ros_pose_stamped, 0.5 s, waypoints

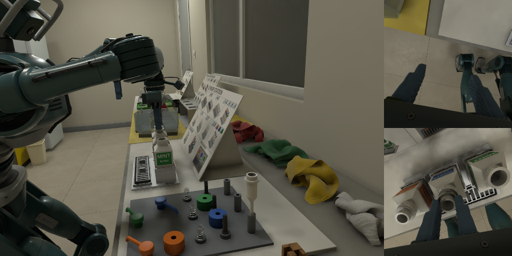R 433 -54 179, 1 0 -100, -34 -94 0, 22. L 344 286 252, 1 0 -100, -18 -98 0, 65. Base. Camera 241 -903 392, 33 91 -26, 93 -36 -5
right_pose: {position: {x: 0.4331, y: -0.0541, z: 0.1790}, orientation: {x: -0.985, y: 0.173, z: -0.006, w: 0.001}}
right_gripper: {position: 0.0217}
left_pose: {position: {x: 0.3438, y: 0.2863, z: 0.2520}, orientation: {x: 0.996, y: -0.088, z: 0.003, w: 0.001}}
left_gripper: {position: 0.0651}
base: {forward: 0.0000, left: 0.0000, turn_left: 0.000}

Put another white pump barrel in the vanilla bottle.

right_pose: {position: {x: 0.4330, y: -0.0541, z: 0.1694}, orientation: {x: -0.985, y: 0.173, z: -0.006, w: 0.001}}
right_gripper: {position: 0.0356}
left_pose: {position: {x: 0.3438, y: 0.2864, z: 0.2521}, orientation: {x: 0.996, y: -0.088, z: 0.003, w: 0.001}}
